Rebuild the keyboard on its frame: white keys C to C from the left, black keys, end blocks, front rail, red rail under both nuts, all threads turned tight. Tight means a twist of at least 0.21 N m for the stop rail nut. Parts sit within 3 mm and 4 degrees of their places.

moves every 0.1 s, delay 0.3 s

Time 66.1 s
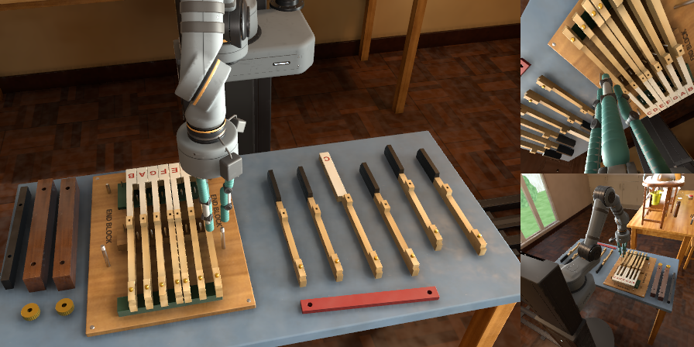C543 R481684421499600497402499480026e481566461

R553500510501500500500
R552500510
R553500511
R553500511
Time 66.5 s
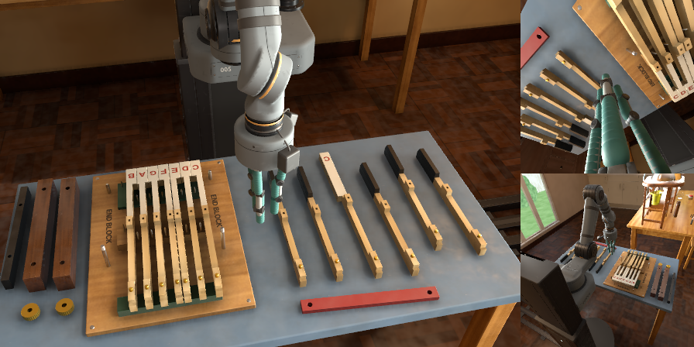C543 R505684426500600498402499480026e496565463

R553501510
R551503510
R543511509
R532519507
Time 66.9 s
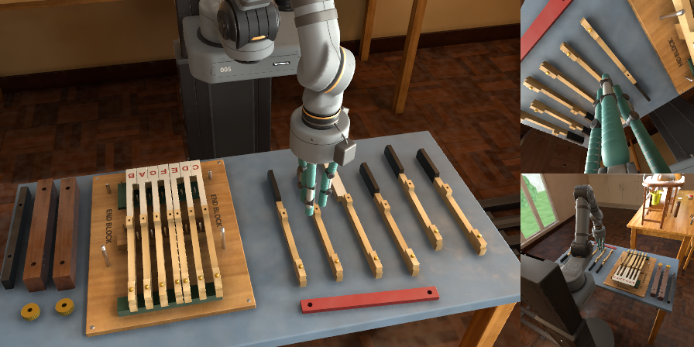C543 R528684431499600499402499480026e512566466

R518522503
R507519501
R501511500500500499500
R499503500
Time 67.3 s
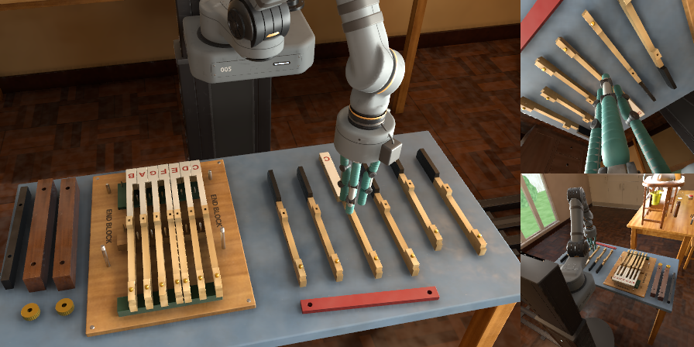C543 R546688435499600499402499480026e525571467

hold
hold
R500510499
R500519499
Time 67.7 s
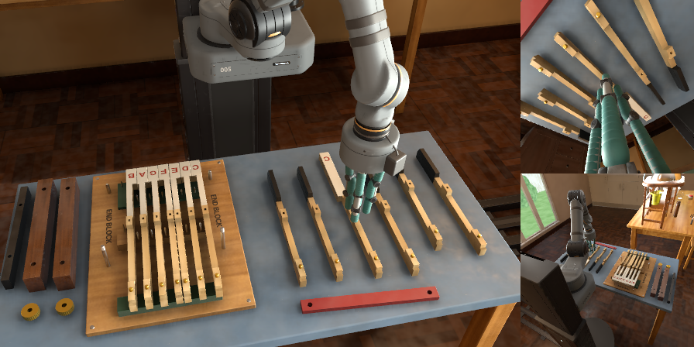C543 R549694435500600499402500480026e528574464

R500521499
R500516500
R500509501
hold
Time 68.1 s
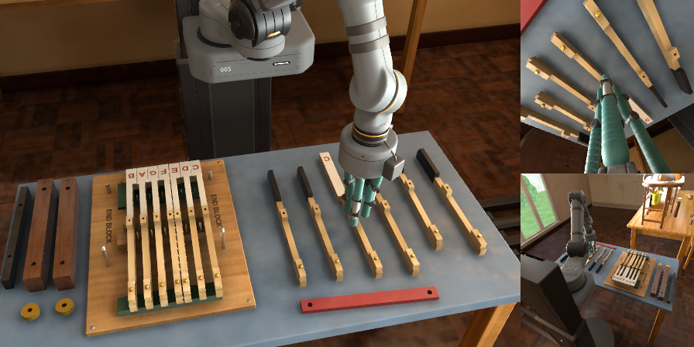C543 R549698435500600499402500480026e529576462

R500500500500501500500
R500499500500501500486
R500500500500500500500
R500500500
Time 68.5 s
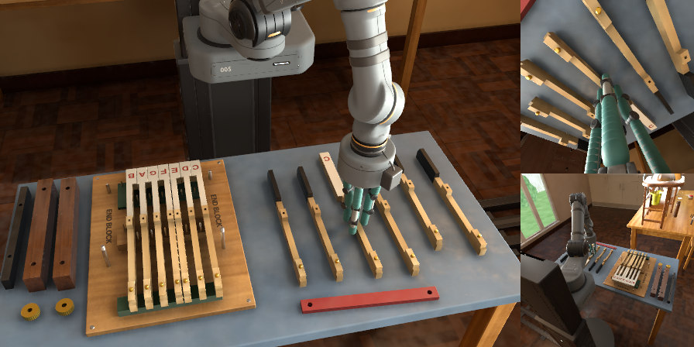C543 R549703435500600499402500480026e531579460

hold
hold
hold
hold
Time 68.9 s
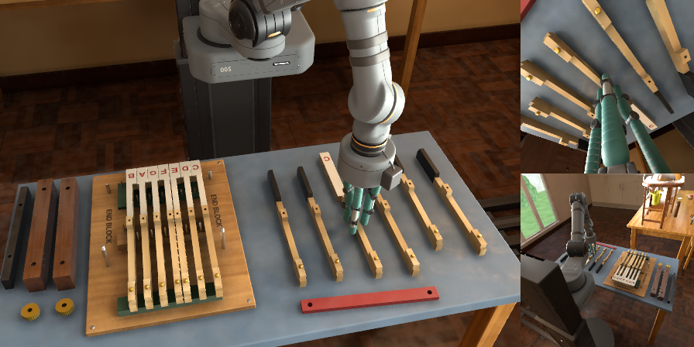C543 R549703435500600499402500481026e531579460

hold
hold
hold
R500487500
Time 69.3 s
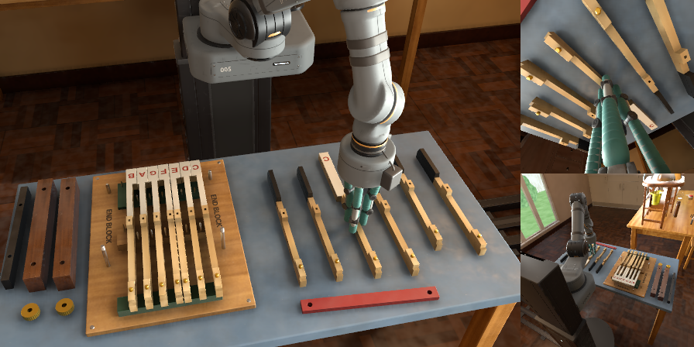C543 R549703435500600499402500481020e531579460

R500472500
R496459500
R490455498
R475462495
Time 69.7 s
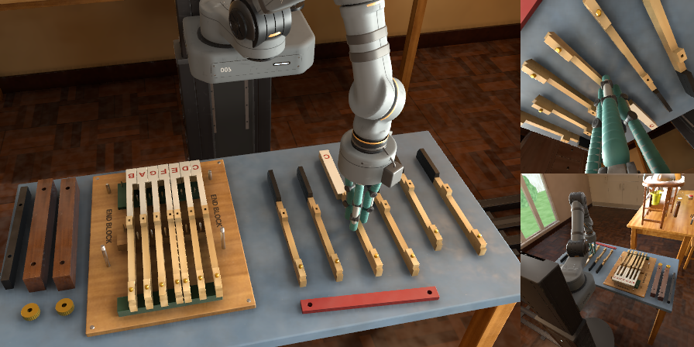C543 R549699435500600499402500481020e530578461

R460476492
R450489490
R447497489
R446500489
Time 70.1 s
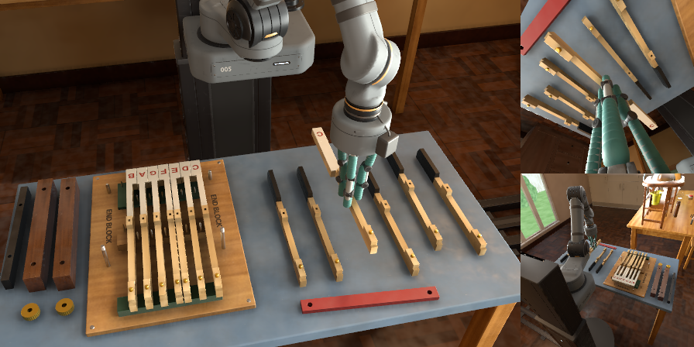C543 R541682433500600498402500481020e521567469

R447500489
R447500489
R446500489499500500500
R447500490
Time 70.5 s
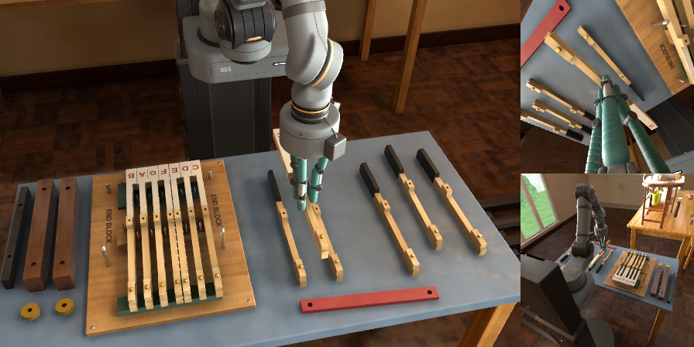C543 R518680429500600499402500481020e506564467

R446500490
R447500489
R447500489
R447500490
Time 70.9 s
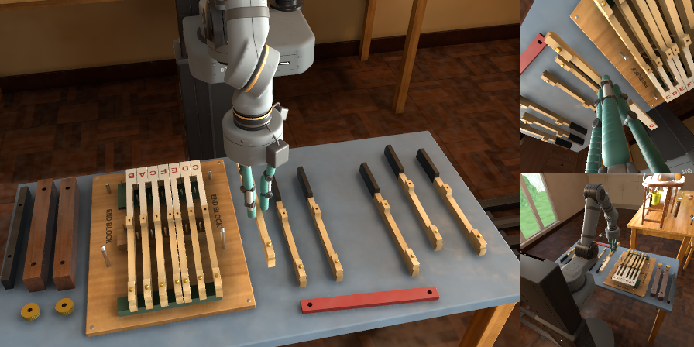C543 R495680424501600498402500480020e491564465

R447500490
R447500489499500500500
R447500489
R447500490
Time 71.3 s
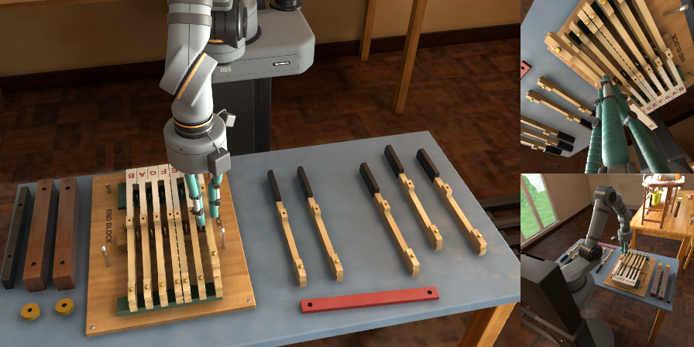C543 R471680419500600498402500481020e476565462

R447501490
R454505491
R462510492499500501500
R478514495
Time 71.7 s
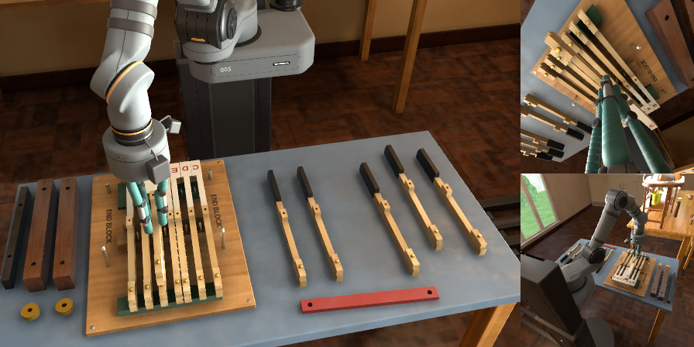C543 R448680415501600498402500480020e461569460

R491515498
R498510499
hold
hold
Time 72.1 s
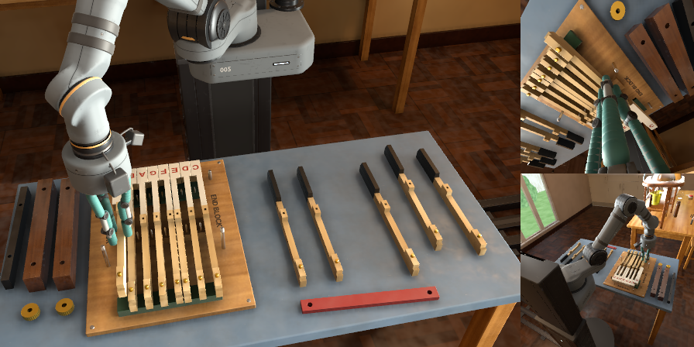C543 R434685412500600497402500480020e450574456

hold
R500501501
R500502501
R500503501
R500504500
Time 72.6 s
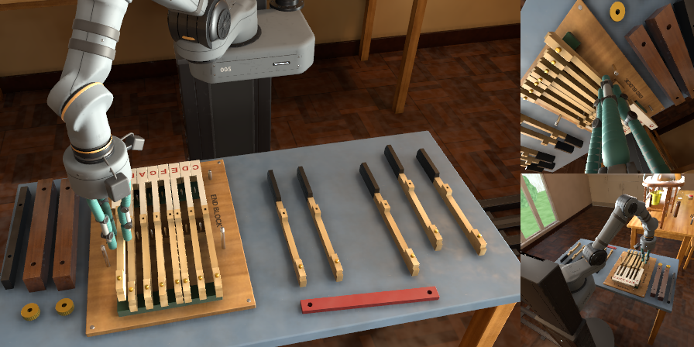C543 R434687412500600497402499480020e450575455

R500505500
R500506500
R500506500
R500505500
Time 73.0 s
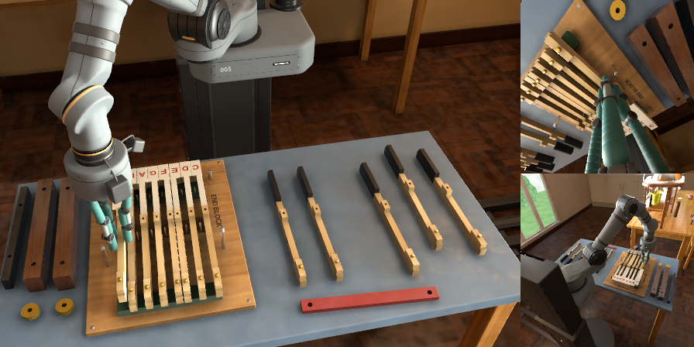C543 R434689412500600497402499480020e449576455

R500505500
R500505500
R500506500
R500505500500500500510
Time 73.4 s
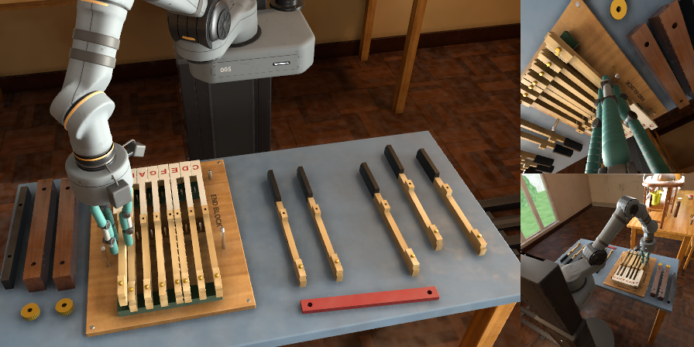C543 R434691412500600497402499480020e449577454

R500503500500500500506
hold
hold
hold
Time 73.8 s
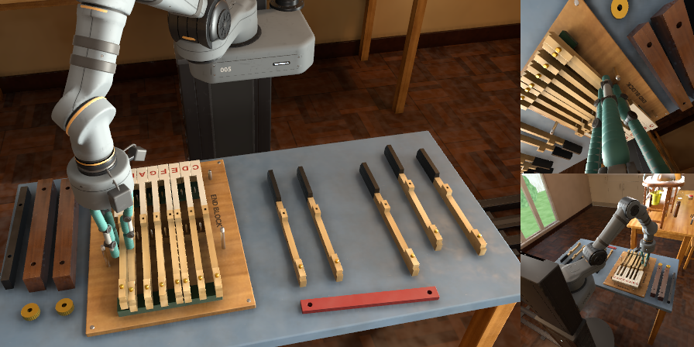C543 R434694412500600497402499480021e448578453

hold
R501487500
R504476502
R517477510
R533486519
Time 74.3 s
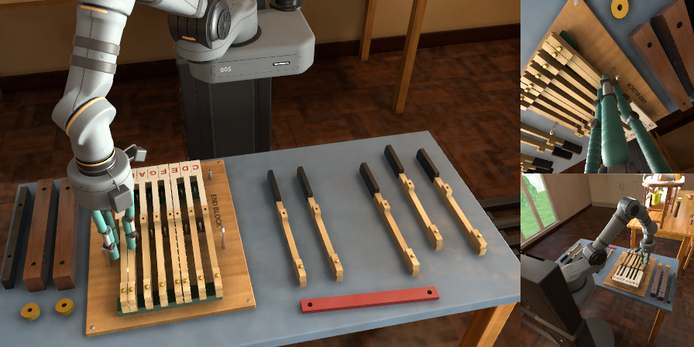C543 R434694412500600497402499480026e448579452

R542493524
R545497527501501500500
R545499528
R545500528502500500500
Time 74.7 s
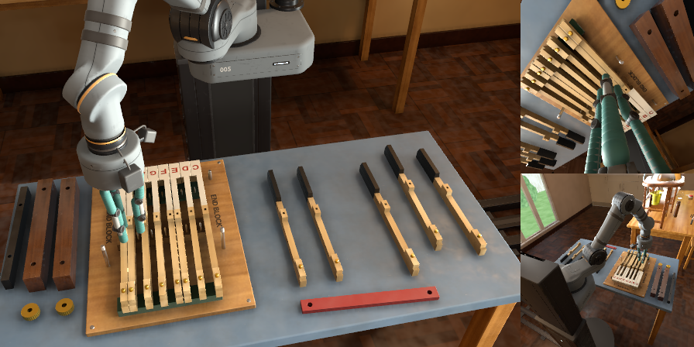C543 R441685416500600497402499480026e455571459

R545500527
R546500527
R545500527
R545500527
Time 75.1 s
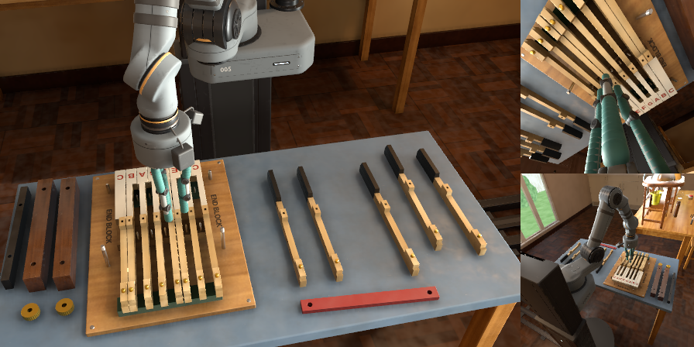C543 R461684428499600497402499481026e468564465

R545500527
R543500526502500499500
R532500519e528498510
R520500511e527500508
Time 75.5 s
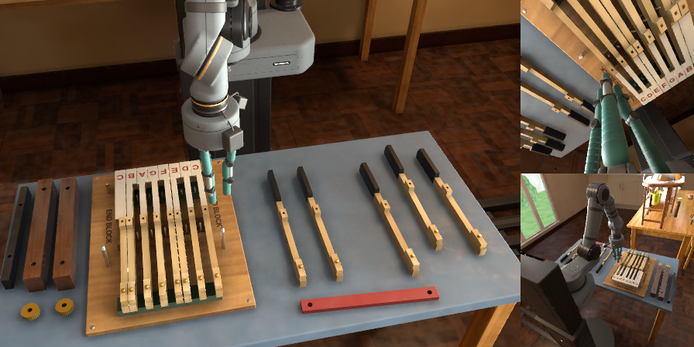C543 R478684438499600497402499481026e481560471

R515501509e522500507
R514501508e518501506
R514501508e517501507
R514501509e516501507
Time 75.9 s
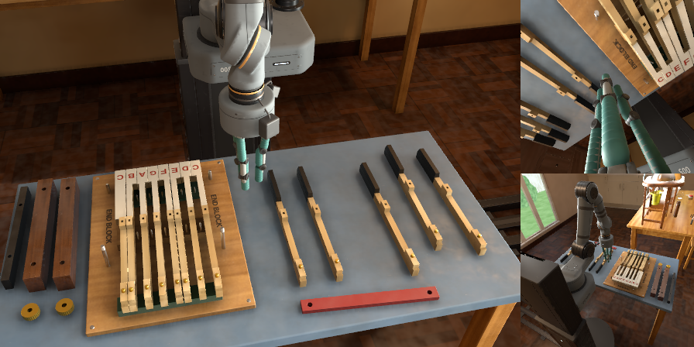C543 R495684449500600499402500481026e494559477

R517508511e518504502
R520518512e521510494
R516522509e516512489
R509520505e509513488
